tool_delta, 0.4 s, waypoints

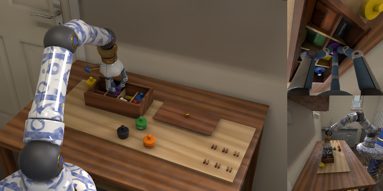R -134 982 1387, 8 98 18, 40 -20 90, 14, tips 0 -15 147, 13 8 147, -12 7 147. Base. Camera 1050, -1 60 80, 100 2 0

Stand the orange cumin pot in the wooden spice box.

R500500498500500500506t500498500i503502500m496502500 B500500500
